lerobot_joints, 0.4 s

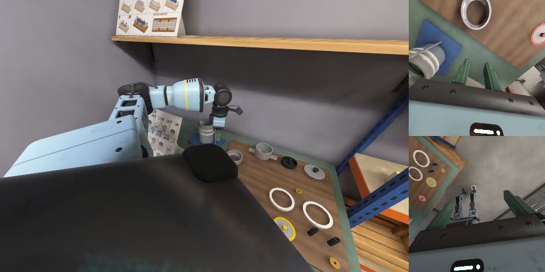R joints 146 43 -101 90 121 -109 49, 431 -259 483, 0 -1 -100, 0 -100 1, 110. L joints 109 87 -96 106 89 -89 -16, 373 517 190, 1 1 -100, -57 -82 -1, 30. Torso joints 492. Base. Head 64 38. Camera 85 78 598, 34 71 -62, 90 -44 0
{"right_j1.pos": 146.5, "right_j2.pos": 42.9, "right_j3.pos": -101.0, "right_j4.pos": 89.7, "right_j5.pos": 121.1, "right_j6.pos": -108.6, "right_j7.pos": 48.7, "right_grip.pos": 100, "left_j1.pos": 108.7, "left_j2.pos": 87.4, "left_j3.pos": -96.2, "left_j4.pos": 105.7, "left_j5.pos": 89.4, "left_j6.pos": -88.5, "left_j7.pos": -16.3, "left_grip.pos": 28, "t1.pos": 491.9, "forward.pos": 0.0, "left.pos": 0.0, "turn_left.pos": 0.0, "pan.pos": 64.1, "tilt.pos": 38.0}

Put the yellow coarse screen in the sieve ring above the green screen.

{"right_j1.pos": 146.7, "right_j2.pos": 42.9, "right_j3.pos": -100.9, "right_j4.pos": 89.7, "right_j5.pos": 121.2, "right_j6.pos": -108.7, "right_j7.pos": 48.7, "right_grip.pos": 100, "left_j1.pos": 111.8, "left_j2.pos": 78.8, "left_j3.pos": -102.6, "left_j4.pos": 114.3, "left_j5.pos": 89.4, "left_j6.pos": -84.9, "left_j7.pos": 0.8, "left_grip.pos": 28, "t1.pos": 491.3, "forward.pos": 0.2, "left.pos": 0.0, "turn_left.pos": 0.0, "pan.pos": 64.0, "tilt.pos": 38.1}
